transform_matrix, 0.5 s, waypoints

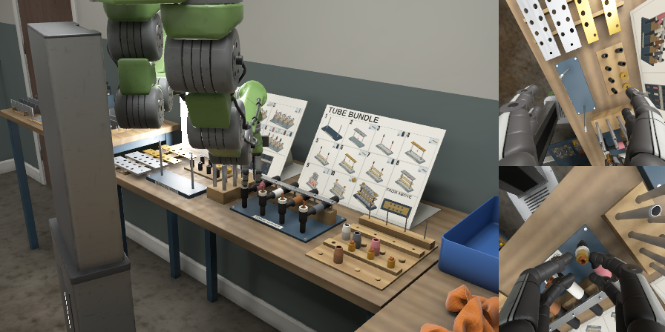R 407 240 952, 0 0 -100, 39 92 0, 23, tips 18 -20 147, 18 20 147, -18 19 147, -18 -19 147. L 301 589 1068, 0 0 -100, 100 -9 0, 126, tips 18 74 147, 18 -74 147, -18 -74 147, -18 74 147. Base. Camera -263 -995 1529, 44 82 -35, 88 -48 0
right matrix: -0.920 0.391 -0.001 0.407 0.391 0.920 -0.004 0.240 -0.001 -0.004 -1.000 0.952; gripper: 0.023; thumb: 0.018 -0.020 0.147; index: 0.018 0.020 0.147; middle: -0.018 0.019 0.147; ring: -0.018 -0.019 0.147
left matrix: 0.090 0.996 -0.001 0.301 0.996 -0.090 0.001 0.589 0.001 -0.001 -1.000 1.068; gripper: 0.126; thumb: 0.018 0.074 0.147; index: 0.018 -0.074 0.147; middle: -0.018 -0.074 0.147; ring: -0.018 0.074 0.147
base: 0.000 0.000 0.000

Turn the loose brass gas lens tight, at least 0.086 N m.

right matrix: -0.930 0.367 0.000 0.408 0.367 0.930 -0.003 0.241 -0.002 -0.003 -1.000 0.953; gripper: 0.012; thumb: 0.018 -0.015 0.147; index: 0.018 0.014 0.147; middle: -0.018 0.014 0.147; ring: -0.018 -0.014 0.147
left matrix: 0.090 0.996 -0.001 0.302 0.996 -0.090 0.001 0.589 0.001 -0.001 -1.000 1.068
